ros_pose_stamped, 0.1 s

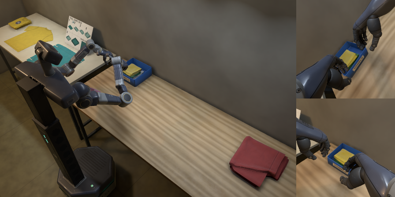R 591 -7 1023, -5 40 -91, 99 12 0, 21, tips 15 29 124, 21 65 125, 4 65 126, -13 65 121, -28 67 109. L 601 118 1022, -2 -4 -100, -89 45 0, 20, tips 15 -29 125, 21 -65 125, 4 -65 125, -12 -65 122, -28 -67 109. Base. Camera -509 -1331 2305, 53 49 -69, 64 -77 -6
right_pose: {position: {x: 0.5906, y: -0.0069, z: 1.0226}, orientation: {x: -0.648, y: -0.733, z: -0.136, w: 0.156}}
right_gripper: {position: 0.0212}
right_thumb: {thumb_x: 0.0150, thumb_y: 0.0286, thumb_z: 0.1243}
right_index: {index_x: 0.0208, index_y: 0.0647, index_z: 0.1253}
right_middle: {middle_x: 0.0040, middle_y: 0.0650, middle_z: 0.1255}
right_ring: {ring_x: -0.0128, ring_y: 0.0653, ring_z: 0.1213}
right_little: {little_x: -0.0277, little_y: 0.0671, little_z: 0.1092}
left_pose: {position: {x: 0.6008, y: 0.1183, z: 1.0220}, orientation: {x: 0.524, y: -0.852, z: 0.011, w: 0.017}}
left_gripper: {position: 0.0203}
left_thumb: {thumb_x: 0.0153, thumb_y: -0.0294, thumb_z: 0.1245}
left_index: {index_x: 0.0211, index_y: -0.0646, index_z: 0.1255}
left_middle: {middle_x: 0.0041, middle_y: -0.0648, middle_z: 0.1250}
left_ring: {ring_x: -0.0124, ring_y: -0.0650, ring_z: 0.1219}
left_little: {little_x: -0.0278, little_y: -0.0668, little_z: 0.1090}
base: {forward: 0.0000, left: 0.0000, turn_left: 0.000}

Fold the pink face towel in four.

right_pose: {position: {x: 0.5902, y: -0.0070, z: 1.0230}, orientation: {x: -0.648, y: -0.733, z: -0.136, w: 0.155}}
right_thumb: {thumb_x: 0.0151, thumb_y: 0.0286, thumb_z: 0.1244}
right_index: {index_x: 0.0210, index_y: 0.0654, index_z: 0.1254}
right_middle: {middle_x: 0.0039, middle_y: 0.0653, middle_z: 0.1251}
right_ring: {ring_x: -0.0127, ring_y: 0.0654, ring_z: 0.1213}
right_little: {little_x: -0.0285, little_y: 0.0671, little_z: 0.1091}
left_pose: {position: {x: 0.6004, y: 0.1181, z: 1.0223}, orientation: {x: 0.523, y: -0.852, z: 0.011, w: 0.016}}
left_gripper: {position: 0.0205}
left_thumb: {thumb_x: 0.0154, thumb_y: -0.0292, thumb_z: 0.1246}
left_index: {index_x: 0.0211, index_y: -0.0648, index_z: 0.1255}
left_middle: {middle_x: 0.0041, middle_y: -0.0649, middle_z: 0.1250}
left_ring: {ring_x: -0.0124, ring_y: -0.0650, ring_z: 0.1218}
left_little: {little_x: -0.0278, little_y: -0.0668, little_z: 0.1089}
base: {forward: -0.0571, left: 0.0146, turn_left: -0.012}
